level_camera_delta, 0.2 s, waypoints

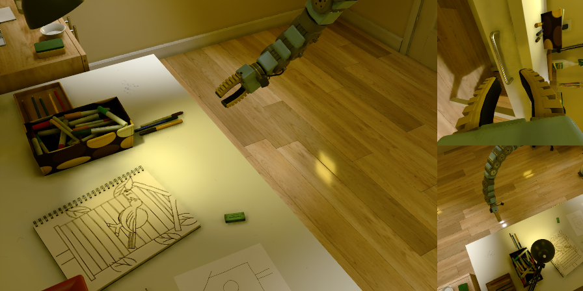R 5 865 1223, -79 42 -44, -37 -91 -20, 36. Camera 947, 0 66 75, 100 1 0

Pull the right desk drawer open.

R500538499500500500499
